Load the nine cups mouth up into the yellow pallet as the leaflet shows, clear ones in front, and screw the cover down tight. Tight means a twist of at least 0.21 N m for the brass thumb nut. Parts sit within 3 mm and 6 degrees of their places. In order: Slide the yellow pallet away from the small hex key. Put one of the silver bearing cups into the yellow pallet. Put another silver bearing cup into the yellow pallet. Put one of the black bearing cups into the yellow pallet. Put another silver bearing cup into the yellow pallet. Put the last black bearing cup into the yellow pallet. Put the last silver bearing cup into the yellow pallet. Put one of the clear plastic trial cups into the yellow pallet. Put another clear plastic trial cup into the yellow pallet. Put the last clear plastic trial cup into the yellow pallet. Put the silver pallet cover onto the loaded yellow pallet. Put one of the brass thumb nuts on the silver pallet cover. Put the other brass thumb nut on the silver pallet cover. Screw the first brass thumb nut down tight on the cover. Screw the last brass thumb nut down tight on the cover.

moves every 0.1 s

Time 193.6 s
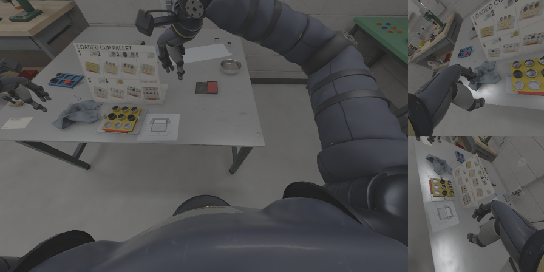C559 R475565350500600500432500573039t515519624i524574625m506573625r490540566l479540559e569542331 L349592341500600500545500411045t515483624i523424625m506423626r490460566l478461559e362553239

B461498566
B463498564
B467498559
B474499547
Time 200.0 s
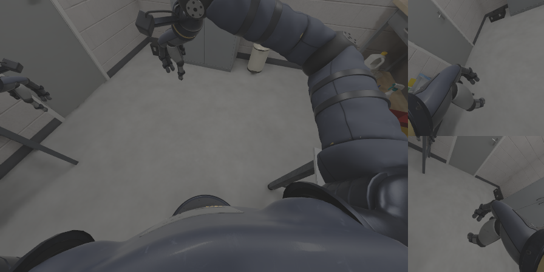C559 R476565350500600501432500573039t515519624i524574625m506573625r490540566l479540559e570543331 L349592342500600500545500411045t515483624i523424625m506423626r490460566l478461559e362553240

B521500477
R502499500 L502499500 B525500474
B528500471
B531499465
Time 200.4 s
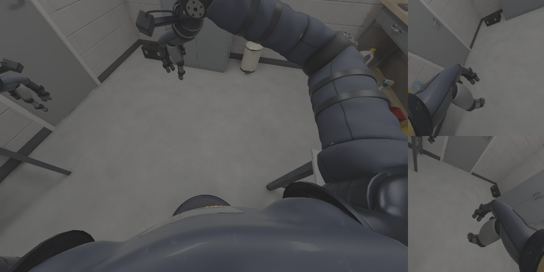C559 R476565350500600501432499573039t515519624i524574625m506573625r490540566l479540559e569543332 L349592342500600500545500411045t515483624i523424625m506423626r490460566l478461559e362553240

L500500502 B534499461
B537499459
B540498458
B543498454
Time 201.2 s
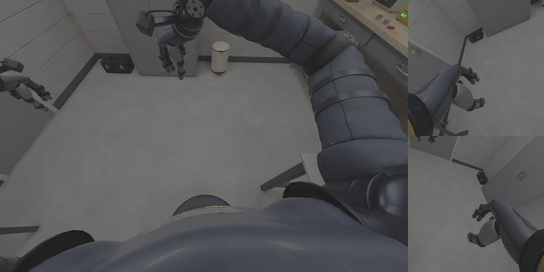C559 R476565350500600501432500573039t515519624i524574625m506573625r490540566l479540559e570542331 L349592342500600500545500411045t515483624i523424625m506423626r490460566l478461559e362553240

B557496446
R502500500 B559496446
B562496445
B564495443
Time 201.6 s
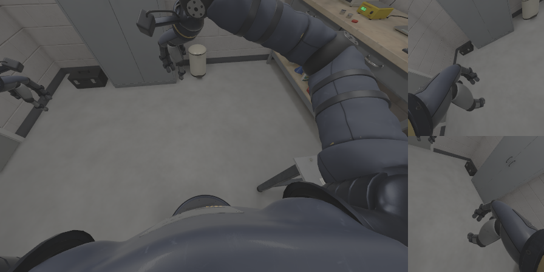C559 R476565350500600501432500573039t515519624i524574625m506573625r490540566l479540559e571543333 L349592342500600500545500411045t515483624i523424625m506423626r490460566l478461559e362553247

L501500501 B566495442
B567495442
B569495442
B570495440
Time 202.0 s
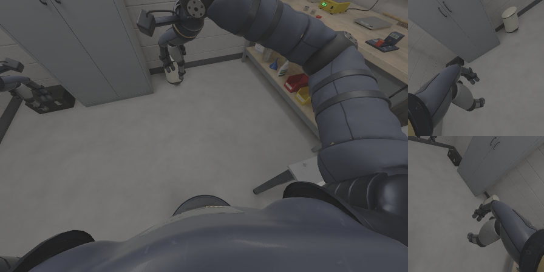C559 R476565350500600501432500573039t515519624i524574625m506573625r490540566l479540559e570543331 L349592342500600500545500411045t515483624i523424625m506423626r490460566l478461559e362553240

B572495438
B573495436
B574495435
B575495434
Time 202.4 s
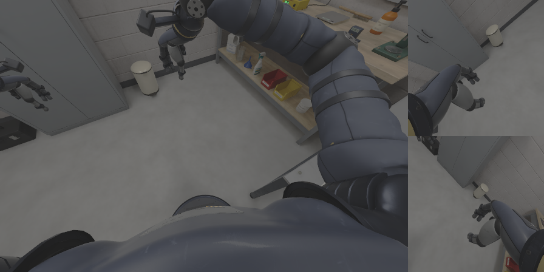C559 R476565350500600501432500573039t515519624i524574625m506573625r490540566l479540559e572543333 L349592342500600500545500411045t515483624i523424625m506423626r490460566l478461559e362553248

B576495433
B576494432
B577494432
B577494433
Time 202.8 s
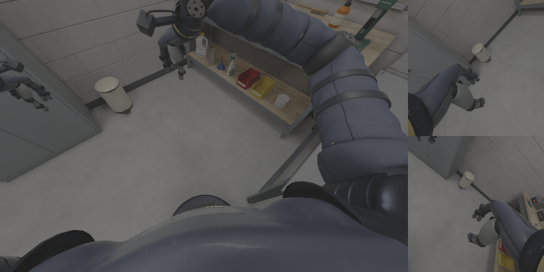C559 R476565350500600501432500573039t515519624i524574625m506573625r490540566l479540559e572543334 L349592342501600500545500411045t515483624i523424625m506423626r490460566l478461559e362553248

B577495434
B577495433
B577495433
B577495432
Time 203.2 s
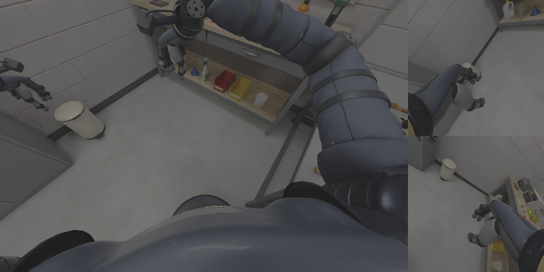C559 R476565350500600501432500573039t515519624i524574625m506573625r490540566l479540559e570543331 L349592342501600500545500411045t515483624i523424625m506423626r490460566l478461559e363553240

B577495434
B576495434
B574495435
B573495436
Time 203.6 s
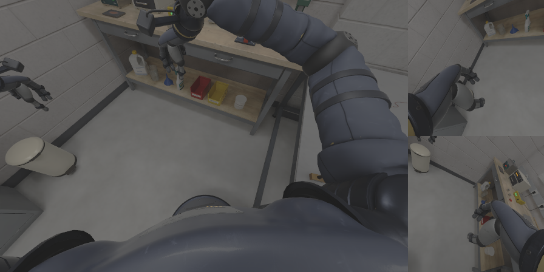C559 R476565350500600501432500573039t515519624i524574625m506573625r490540566l479540559e572543333 L349592342500600500545500411045t515483624i523424625m506423626r490460566l478461559e362553248

B573495438
B572496439
B570496440
B568496441
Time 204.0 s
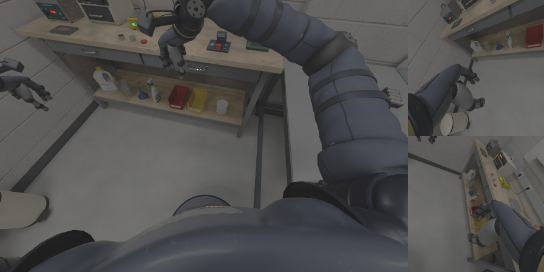C559 R476565350500600501432500573039t515519624i524574625m506573625r490540566l479540559e570543331 L349592342500600500545500411045t515483624i523424625m506423626r490460566l478461559e362553240

B567496442
B565497445
B563497446
B561497447
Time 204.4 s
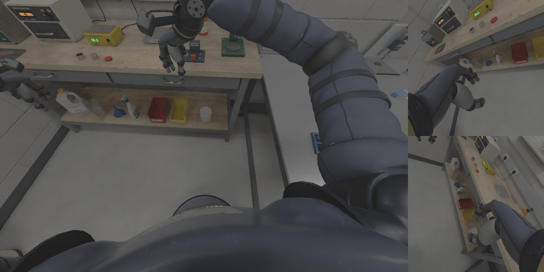C559 R476565350500600501432500573039t515519624i524574625m506573625r490540566l479540559e570543331 L349592342500600500545500411045t515483624i523424625m506423626r490460566l478461559e362553240

B559497448
B557497452
B554498454
B551498456
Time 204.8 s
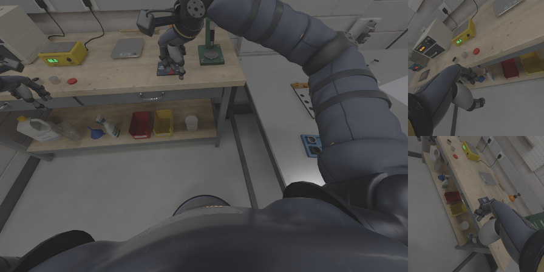C559 R476565350500600501432500573039t515519624i524574625m506573625r490540566l479540559e571543333 L349592342500600500545500411045t515483624i523424625m506423626r490460566l478461559e362553245

L500499498 B549498458
B546498460
B543498463
B540499465
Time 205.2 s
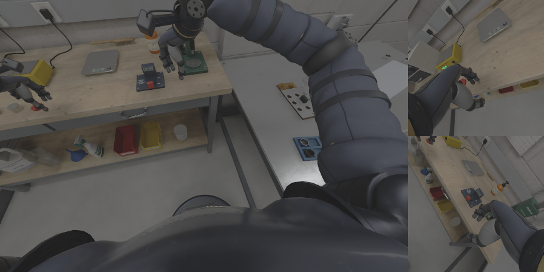C559 R476565350500600501432500573039t515519624i524574625m506573625r490540566l479540559e571543332 L349592342500600500545500411045t515483624i523424625m506423626r490460566l478461559e362553244

R500499499 B538499469
B534499471
B531499473
L500499499 B528499477
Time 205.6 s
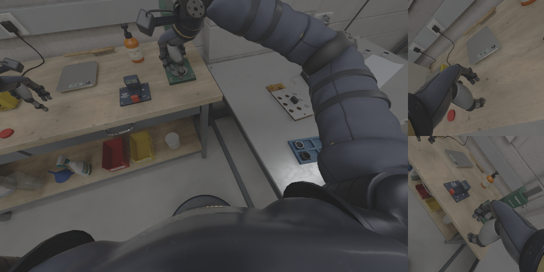C559 R476565350500600501432500573039t515519624i524574625m506573625r490540566l479540559e570542332 L349592342500600500545500411045t515483624i523424625m506423626r490460566l478461559e362553243

B525500480
B521500484
R499500498 L499500498 B517500485
B514500486
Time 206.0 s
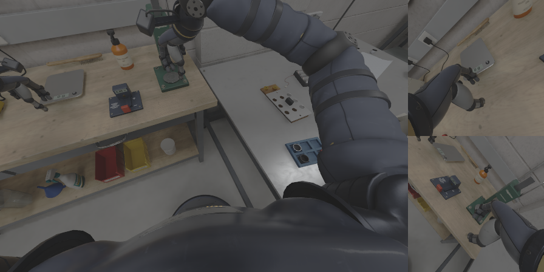C559 R476565350500600501432500573039t515519624i524574625m506573625r490540566l479540559e570543331 L349592342500600500545500411045t515483624i523424625m506423626r490460566l478461559e362553241

B511500489
B508500492
hold
hold
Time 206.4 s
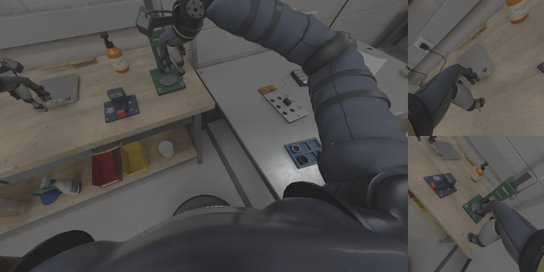C559 R476565350500600500432500573039t515519624i524574625m506573625r490540566l479540559e569543331 L349592342500600500545500411045t515483624i523424625m506423626r490460566l478461559e362553239

hold
R500499499
hold
hold
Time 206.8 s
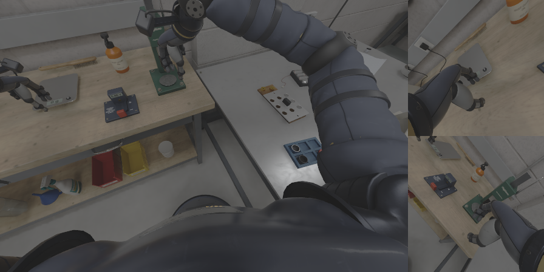C559 R476565350500600501432500573039t515519624i524574625m506573625r490540566l479540559e569543332 L349592342500600500545500411045t515483624i523424625m506423626r490460566l478461559e362553240

hold
L500499499
hold
hold
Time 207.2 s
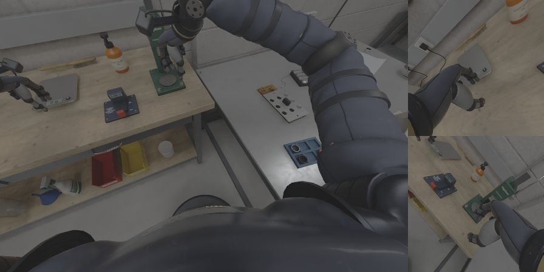C559 R476565350500600501432500573039t515519624i524574625m506573625r490540566l479540559e569543331 L349592342500600500545500411045t515483624i523424625m506423626r490460566l478461559e362553240

hold
R507502502500503500500
R515504505500506500500
R528510509500510500500
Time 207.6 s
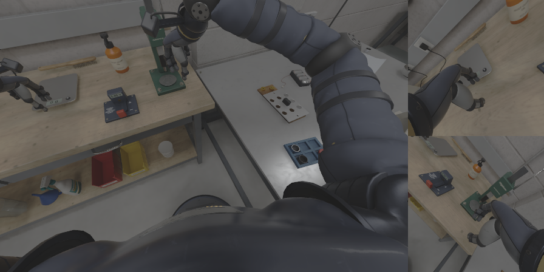C559 R480566352500600501436499577039t515519624i524574625m506573625r490540566l479540559e572543331 L349592342500600500545500411045t515483624i523424625m506423626r490460566l478461559e362553240

R539516513500514500500
R547520515500517500500
R549521516500519500500
R550521515500519500500e536508484
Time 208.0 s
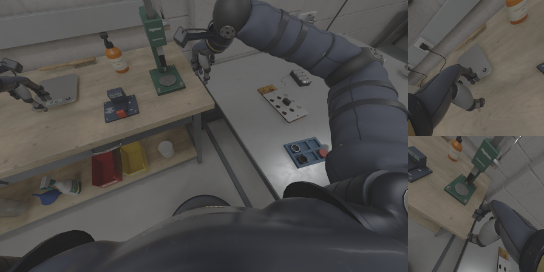C559 R499575358500600501458499591039t515519624i524574625m506573625r490540566l479540559e585548326 L349592342500600500545500411045t515483624i523424625m506423626r490460566l478461559e362553240

R550521515500519500500
R550521516500519500500
R550521516500519500500
R550521516500519500500
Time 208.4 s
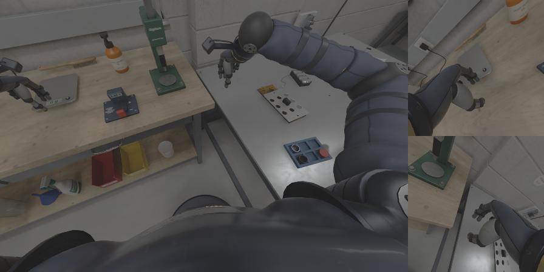C559 R518583365500600501482499598039t515519624i524574625m506573625r490540566l479540559e600552319 L349592342500600500545500411045t515483624i523424625m506423626r490460566l478461559e362553240

R550522516500519500500
R550521516500519499500e523504481
R550521516500519499500e520502482
R549521516500519500500e516503484
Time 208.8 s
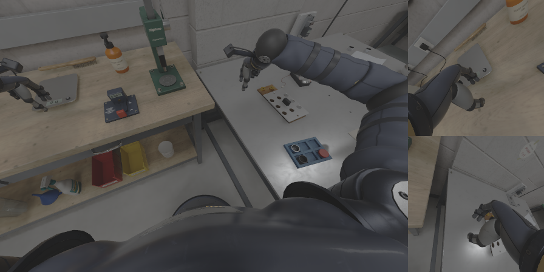C559 R543594373500600501514499599039t515519624i524574625m506573625r490540566l479540559e610555311 L349592342500600500545500411045t515483624i523424625m506423626r490460566l478461559e362553240

R550522516500519500500
R550522516500519500500
R550521516500518500500
R550521516500518500500
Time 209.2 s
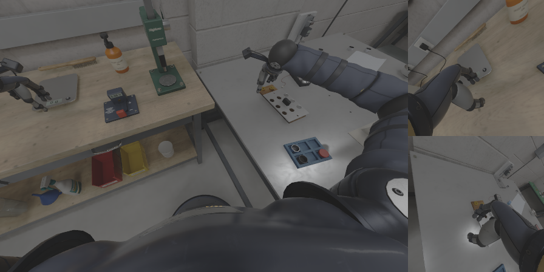C559 R564603380499600500540500592039t515519624i524574625m506573625r490540566l479540559e616557304 L349592342500600500545500411045t515483624i523424625m506423626r490460566l478461559e362553240

R550521515500519500500
R550521515500519499500e504501495
R549521516500519499500
R549521516501519500500
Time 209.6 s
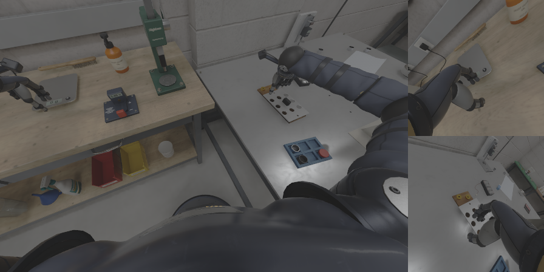C559 R585612387500600500564500577039t515519624i524574625m506573625r490540566l479540559e617558302 L349592342500600500545500411045t515483624i523424625m506423626r490460566l478461559e362553240

R549522516501519500500
R550522516500519500500
R549522516500519500500
R546521515500518499500
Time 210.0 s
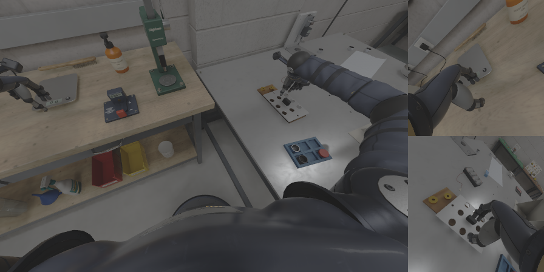C559 R607621394499600500583500556039t515519624i524574625m506573625r490540566l479540559e615561304 L349592342500600500545500411045t515483624i523424625m506423626r490460566l478461559e362553240

R541520513501516499500e488506512
R530516509501511500500
R518511506501507500500
R507506503
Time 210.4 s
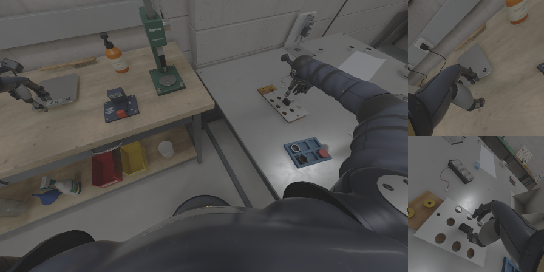C559 R618628397499600501591500542039t515519624i524574625m506573625r490540566l479540559e611564307 L349592342500600500545500411045t515483624i523424625m506423626r490460566l478461559e362553240

R502502501500501499500
hold
hold
R499507499
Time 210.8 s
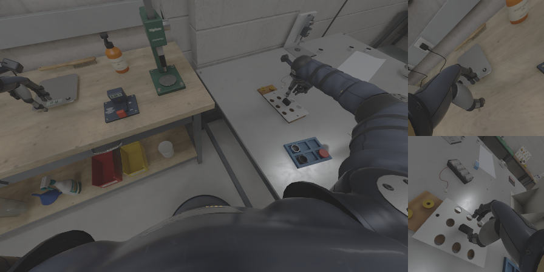C559 R618628397500600501591500542039t515519624i524574625m506573625r490540566l479540559e611564308 L349592342500600500545500411045t515483624i523424625m506423626r490460566l478461559e362553240

R500514499499500500500
R500521499
R500523499
R500521499
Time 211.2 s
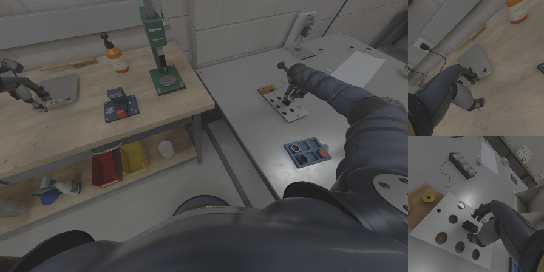C559 R618636397500600499591500542039t515519624i524574625m506573625r490540566l479540559e609568309 L349592342500600500545500411045t515483624i523424625m506423626r490460566l478461559e362553240

R500516500
R500510500
R500503500
hold
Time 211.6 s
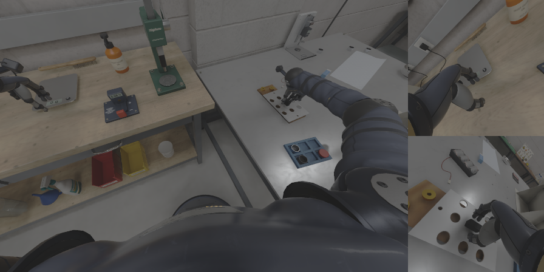C559 R618641397500600500591500542039t515519624i524574625m506573625r490540566l479540559e607570309 L349592342500600500545500411045t515483624i523424625m506423626r490460566l478461559e362553240

Rt500504500i500496500m500496500
hold
Rt500504500i500496500m500496500
Rt500504500i500496500m500496500
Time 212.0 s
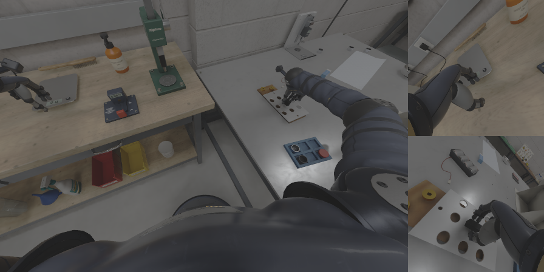C559 R618641397500600500591500542031t515523624i524570625m506569625r490540566l479540559e607570309 L349592342500600500545500411045t515483624i523424625m506423626r490460566l478461559e362553240

Ri500496500m500496500
Rt500503500i500496500m500496500
Rt500503500i500496500m500496500
Rt500503500i500496500m500496500
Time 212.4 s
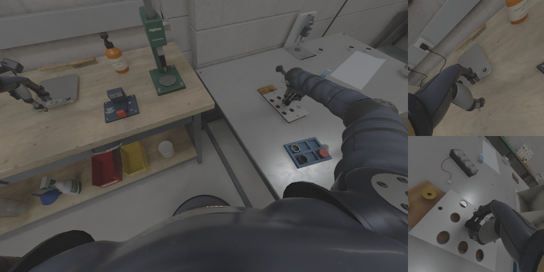C559 R618641397500600500591500542022t515527624i524564625m506564625r490540566l479540559e607570309 L349592342500600500545500411045t515483624i523424625m506423626r490460566l478461559e362553240

Rt500504500i500495500m500496500
Rt500504500i500495500m500498500
Rt500504500i500501500m500501500
Rt500504500i500501500
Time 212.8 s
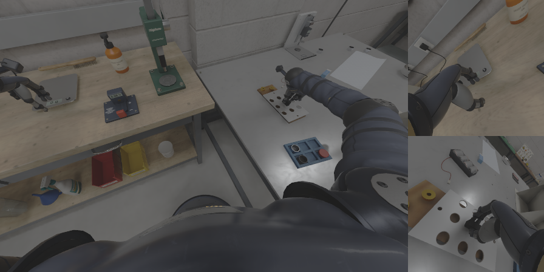C559 R618641397500600500591500542017t515531624i524563626m506563625r490540566l479540559e607570309 L349592342500600500545500411045t515483624i523424625m506423626r490460566l478461559e362553240

Rt500501499i500497499m500498499
Rt500506498i499493499m500495499r500500499l500500499
Rt501511497i499491498m500493498r500500497l500500497
Rt501513496m500494498
Rt501514496i499492498m500494498r500500497
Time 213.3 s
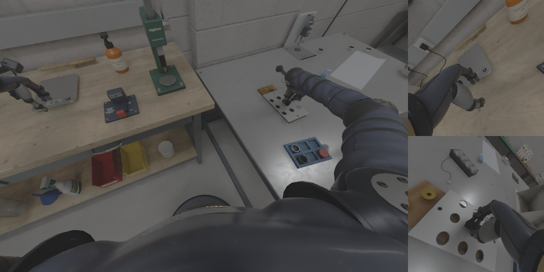C559 R618641397500600500591500542014t515532624i524561626m506561625r491540564l479540557e607570309 L349592342500600500545500411045t515483624i523424625m506423626r490460566l478461559e362553240

Rr500500497l501501498
Rt501513496i498492497l501501498
Rr499500497l500501498
hold
R500499500r500501497l500500498
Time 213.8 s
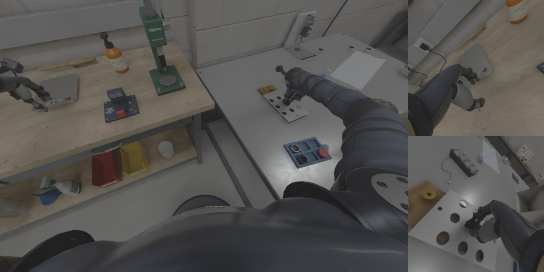C559 R618641397500600500591500542013t515532624i524561625m506561625r490540560l479541554e607570309 L349592342500600500545500411045t515483624i523424625m506423626r490460566l478461559e362553240

R500492500
R500483500r500501498l500501498
R500467501501498500500
R500453501500496500500e512481494
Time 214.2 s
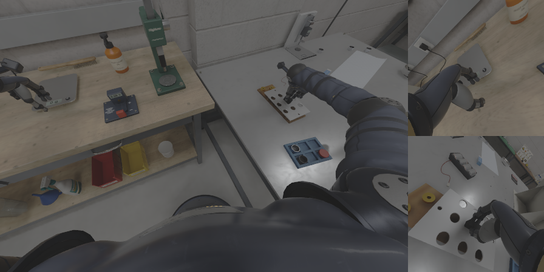C559 R618634397500600500590500543014t515532624i524561625m506561625r490541557l478542552e609567308 L349592342500600500545500411045t515483624i523424625m506423626r490460566l478461559e362553239

R501445501500493500500r500501499l500500499e514476492
R501443502500489500500
R502443503500486500500
R502443505500484501500
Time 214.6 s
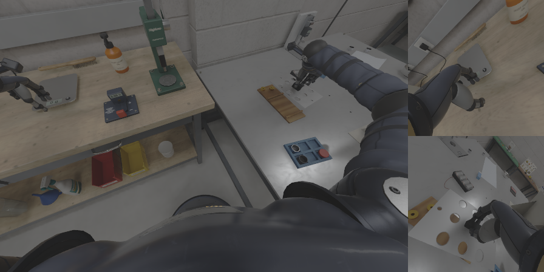C559 R619611398500600500583500556014t515532624i524561625m506561625r490542556l478542551e615558304 L349592342500600500545500411045t515483624i523424625m506423626r490460566l478461559e362553240

R502444505500482500500
R502445505500481500500
R502447504500481500500
R502449504500481500500e502483500
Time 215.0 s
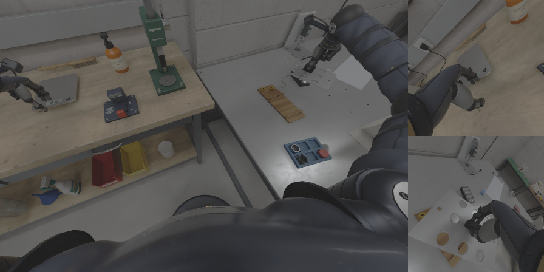C559 R620588400500600500564500576014t515532624i524561625m506561625r490542556l478542551e618552302 L349592342500600500545500411045t515483624i523424625m506423626r490460566l478461559e362553240

R502452504500482500500e500484502
R502456504500484500500e496486504
R501467503500488500500e496490504
R501478502501492500500e498492502
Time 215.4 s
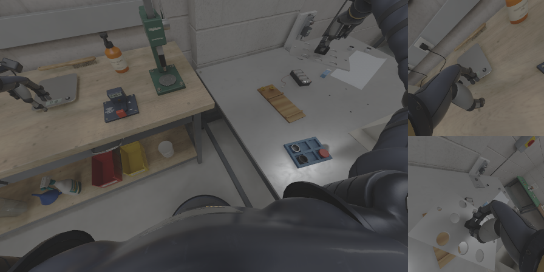C559 R621570402500600499545501589013t515532624i524561625m506561625r490542556l478542551e617545304 L349592342500600500545500411045t515483624i523424625m506423626r490460566l478461559e362553240

R500489501
hold
Rt502513496m499493497r499501499
hold
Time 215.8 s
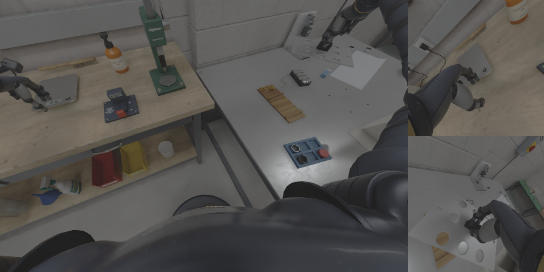C559 R621568402500600500542500591013t515532624i524561625m506561625r490542556l478542551e616544304 L349592342500600500545500411045t515483624i523424625m506423626r490460566l478461559e362553240

hold
hold
hold
R499497499
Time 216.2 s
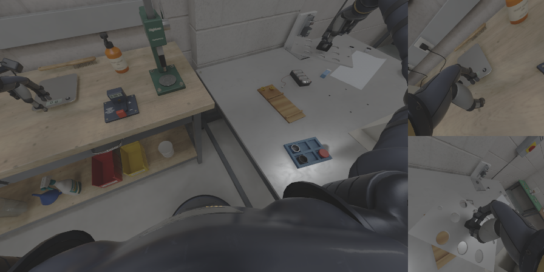C559 R621568402500600500542500591013t515532624i523561625m506561625r490543556l478542551e616545304 L349592342500600500545500411045t515483624i523424625m506423626r490460566l478461559e362553240

hold
hold
hold
B499500501
B495500505
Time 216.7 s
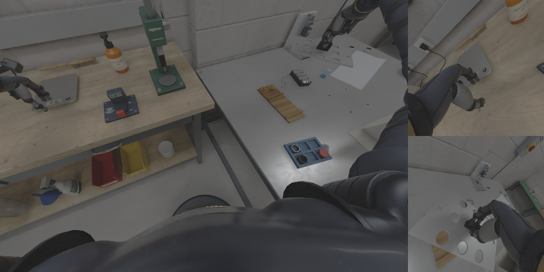C559 R620568402500600500542500591013t515532624i523561625m506561625r490543556l478542551e616544304 L349592342500600500545500411045t515483624i523424625m506423626r490460566l478461559e362553239

B489500512
B483500519
B477499525
R498497497 L499499497 B471499531
